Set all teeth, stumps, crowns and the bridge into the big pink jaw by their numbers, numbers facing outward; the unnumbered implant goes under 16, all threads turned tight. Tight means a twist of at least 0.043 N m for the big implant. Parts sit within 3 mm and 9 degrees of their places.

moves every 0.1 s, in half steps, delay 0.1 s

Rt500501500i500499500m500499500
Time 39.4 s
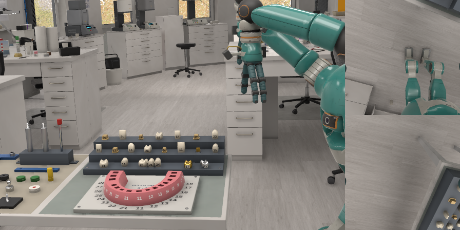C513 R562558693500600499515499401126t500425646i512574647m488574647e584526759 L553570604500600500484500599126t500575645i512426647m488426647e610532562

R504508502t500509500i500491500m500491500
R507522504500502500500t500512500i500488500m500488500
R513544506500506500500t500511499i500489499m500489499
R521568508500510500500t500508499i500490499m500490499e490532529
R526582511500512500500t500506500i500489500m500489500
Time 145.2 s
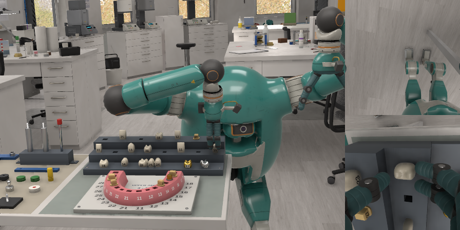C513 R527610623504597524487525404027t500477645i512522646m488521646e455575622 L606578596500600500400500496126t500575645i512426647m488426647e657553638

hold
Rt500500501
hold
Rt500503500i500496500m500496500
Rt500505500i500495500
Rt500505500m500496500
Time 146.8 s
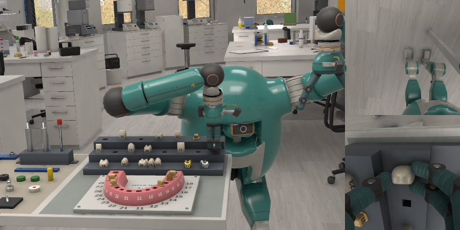C513 R527610623504597524486524404018t500481645i512517647m488515646e455574622 L606578596500600500400500496126t500575645i512426647m488426647e657553638

R499454497e507468504
R494444490e505446512
R477440461e495444520
R460442433499494502500e494448521
R448458416499466502500e505450516
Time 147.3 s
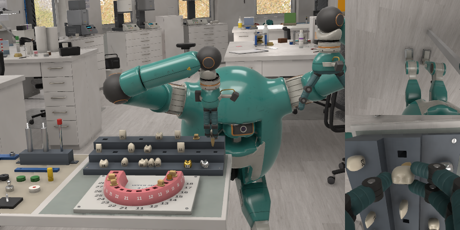C513 R522596615503597524488524404018t500481645i512517647m488514646e455562626 L606578596500600500400500496126t500575645i512426647m488426647e657554638

R445472405500438500500e518452509
R441484399500424500500t500504499i500495499m500498500e528458503
R440494401499422502500t500505498m500497499e531464500
R439500402499422502500i500495498e532478494
R442502401497420501500e530494488
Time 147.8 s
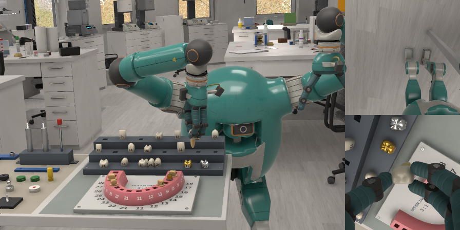C513 R506591589488597521550525417017t500481645i512517647m488514646e461552627 L606578596500600500400500496126t500575645i512426647m488426647e657553638

R445510405498422499500i500494498e532490489
R444516407499426502500e531490491
R447526410499452502500e532508485
R455540421497482501500
R469544446
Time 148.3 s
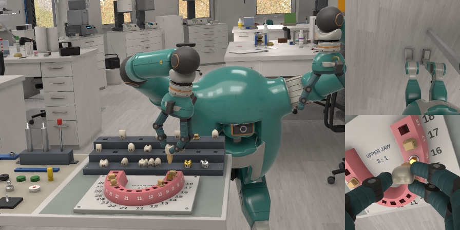C513 R491597564480597513584524451017t500481645i512517647m488514646e470554622 L606578596500600500400500496126t500575645i512426647m488426647e657554638

R486538475
R497522492t500504499i500495498
R501508498t500503500m500499500
hold
Ri500496499
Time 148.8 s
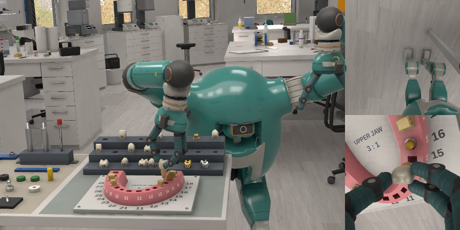C513 R489602561480597512584523451018t500480646i512517646m488514646e470557621 L606578596500600500400500496126t500575645i512426647m488426647e657554638

R500502500t500504499
R500508500498506495500
R501518498495510488500
R500530500496508491500
R502540501
